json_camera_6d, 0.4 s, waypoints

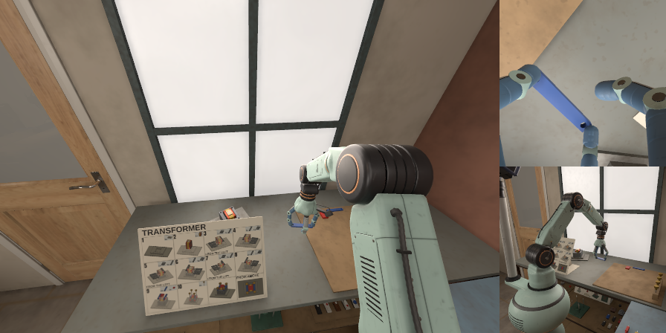R 229 263 723, -1 93 37, -94 11 -32, 68, tips 0 -54 147, 20 11 142, -37 33 146. Base. Camera 734, 0 -84 -53
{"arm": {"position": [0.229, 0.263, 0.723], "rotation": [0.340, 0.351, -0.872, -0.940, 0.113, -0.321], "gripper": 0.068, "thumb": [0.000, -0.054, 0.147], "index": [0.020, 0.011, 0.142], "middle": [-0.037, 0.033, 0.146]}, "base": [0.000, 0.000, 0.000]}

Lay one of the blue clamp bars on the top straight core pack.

{"arm": {"position": [0.091, 0.206, 0.748], "rotation": [-0.037, 0.402, -0.915, -0.996, -0.092, 0.000], "gripper": 0.054, "thumb": [0.000, -0.037, 0.145], "index": [0.020, 0.011, 0.142], "middle": [-0.022, 0.013, 0.142]}, "base": [0.000, 0.000, 0.000]}
